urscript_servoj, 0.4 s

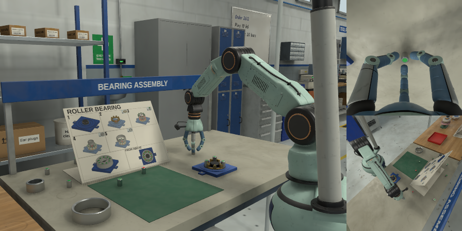R joints 32 47 73 4 54 36, 512 -324 910, 0 0 -100, 34 -94 0, 29, tips 0 -21 147, 20 12 147, -20 12 147. Torso joints 294. Base. Camera -72 1038 1327, 45 -88 -17, -89 -46 1
servoj([0.5526, 0.8278, 1.2815, 0.0765, 0.9367, 0.6263])
rq_move(202)
set_thumb([0.000, -0.021, 0.147])
set_index([0.020, 0.012, 0.147])
set_middle([-0.020, 0.012, 0.147])
set_torso([0.294])
set_base([0.000, 0.000, 0.0000])

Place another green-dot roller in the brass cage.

servoj([0.5526, 0.8291, 1.2830, 0.0769, 0.9336, 0.6259])
rq_move(228)
set_thumb([0.000, -0.013, 0.147])
set_index([0.014, 0.007, 0.147])
set_middle([-0.013, 0.008, 0.147])
